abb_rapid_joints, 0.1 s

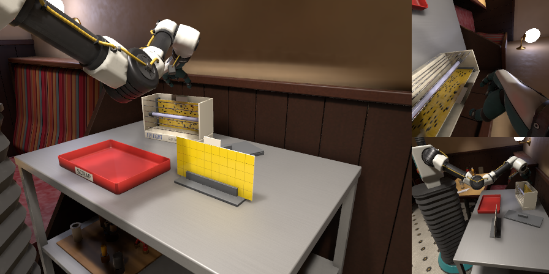R joints 40 34 71 53 -67 -83, 641 -470 204, 55 -33 -77, 53 85 1, 41, tips 15 8 124, 15 85 126, 6 44 74, -10 41 66, -21 39 60. Torso joints 451. Base. Camera -445 -490 367, 94 -6 -32, -7 -100 -2
MoveAbsJ [39.8,34.2,71.0,53.2,-66.6,-83.2], vmax, fine, tool0;
g_MoveTo 41.1;
Set_thumb [14.9,8.4,124.3];
Set_index [15.4,85.1,125.6];
Set_middle [6.2,43.9,74.0];
Set_ring [-10.0,40.6,66.1];
Set_little [-20.9,38.7,59.7];
Set_torso [451.0];
Set_base [0.0,0.0,0.0];

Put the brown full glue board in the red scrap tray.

MoveAbsJ [39.5,34.0,70.3,53.4,-65.8,-83.9], vmax, fine, tool0;
g_MoveTo 41.3;
Set_thumb [14.9,8.1,124.3];
Set_index [15.8,86.1,125.6];
Set_middle [6.1,43.9,73.9];
Set_ring [-10.0,40.8,66.1];
Set_little [-20.6,38.6,59.7];
